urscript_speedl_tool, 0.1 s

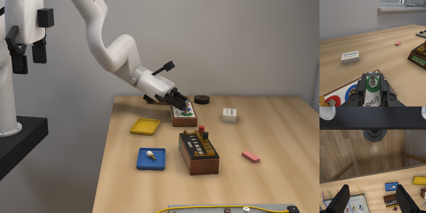R -283 222 900, 0 100 0, 15 0 99, 89. L 73 448 1311, 84 39 -39, -43 2 -90, 27. Camera 520, 1 34 94, 100 -2 0

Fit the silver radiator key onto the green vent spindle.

speedl(in_tool([0.000, 0.000, 0.000, 0.00, 0.00, 0.00]), a=5) # right
rq_move(0) # right
speedl(in_tool([-0.009, 0.002, -0.005, 0.03, 0.10, -0.03]), a=5) # left
rq_move(197) # left
